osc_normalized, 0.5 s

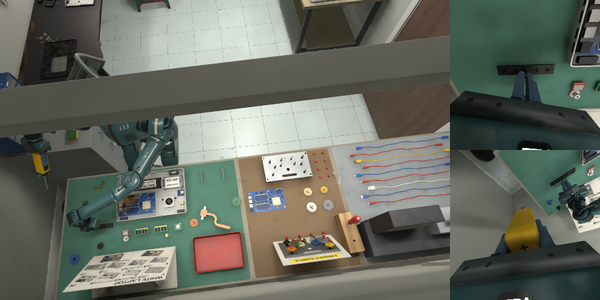R 336 -289 350, 58 -8 -81, 14 99 0, 42. L 544 -86 50, 0 0 -100, -2 100 0, 5. Base. Camera 650 662 1529, -39 -10 -92, -16 99 -3

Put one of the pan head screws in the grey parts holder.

[0.000, 0.000, 0.000, 0.000, 0.000, 0.000, 0.42, -0.002, -0.002, -0.036, 0.002, -0.002, -0.004, 0.91, 0.000, 0.000, 0.000]
